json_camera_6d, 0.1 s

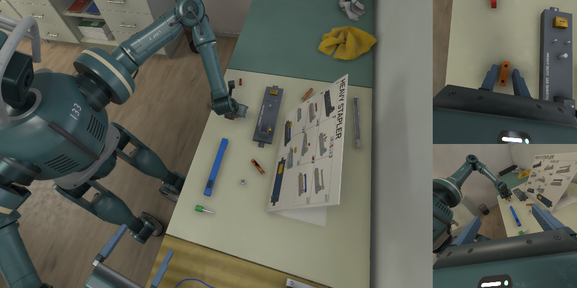R -158 220 527, 42 -71 56, 90 41 -16, 110. L 94 -146 1009, 33 -6 94, 90 32 -29, 33. Base. Camera 851, -11 -47 -88
{"right": {"position": [-0.158, 0.220, 0.527], "rotation": [0.118, -0.571, -0.812, 0.900, 0.407, -0.156], "gripper": 0.110}, "left": {"position": [0.094, -0.146, 1.009], "rotation": [0.288, -0.944, -0.162, 0.899, 0.325, -0.293], "gripper": 0.033}, "base": [0.000, 0.000, 0.000]}

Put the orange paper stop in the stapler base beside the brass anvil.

{"right": {"position": [-0.158, 0.220, 0.527], "rotation": [0.117, -0.571, -0.812, 0.900, 0.407, -0.156], "gripper": 0.110}, "left": {"position": [0.094, -0.143, 1.014], "rotation": [0.288, -0.944, -0.161, 0.899, 0.325, -0.294], "gripper": 0.033}, "base": [0.000, 0.000, 0.000]}
